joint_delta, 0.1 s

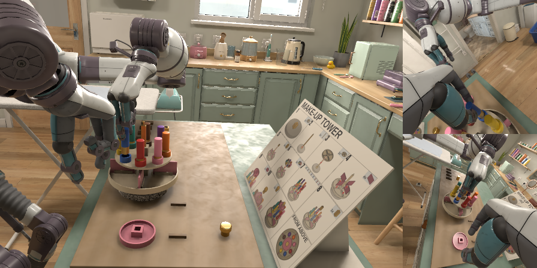R joints 132 72 -72 109 122 -81 -35, 620 -308 1062, 0 0 -100, 23 97 0, 19, tips 21 30 153, 22 86 155, 8 54 93. L joints 122 32 -64 116 99 -75 -1, 581 -86 1038, 1 -3 -100, -7 100 -3, 5, tips 22 -40 153, 25 -74 155, 9 -56 78. Torso joints 282. Camera 907 -739 1343, -19 90 -39, 97 23 7

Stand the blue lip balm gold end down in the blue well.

R500500500500500500500501t500500500i500499500m500499500 L498502500502499501499495t503490497i501509497m500500500
